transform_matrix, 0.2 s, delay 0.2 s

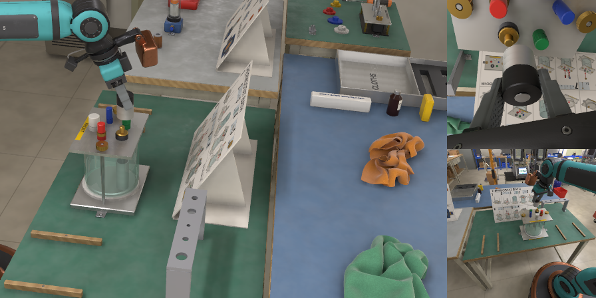R 511 7 1040, 36 2 -93, -3 100 0, 40. Camera 334 -1427 1841, 24 80 -54, 97 -24 7
matrix: -0.932 -0.034 0.361 0.511 -0.030 0.999 0.015 0.007 -0.361 0.003 -0.932 1.040; gripper: 0.040

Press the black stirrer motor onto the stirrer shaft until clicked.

matrix: -0.934 -0.028 0.356 0.502 -0.027 1.000 0.007 -0.002 -0.356 -0.003 -0.934 1.032; gripper: 0.029
